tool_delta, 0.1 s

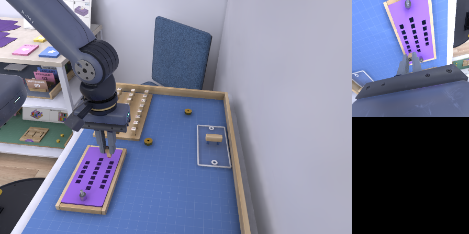R -143 431 440, -1 100 0, -100 -1 8, 12. Base. Camera 518, 3 60 80, 100 -5 0

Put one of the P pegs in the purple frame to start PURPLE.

R500499508500500500488 B500500500
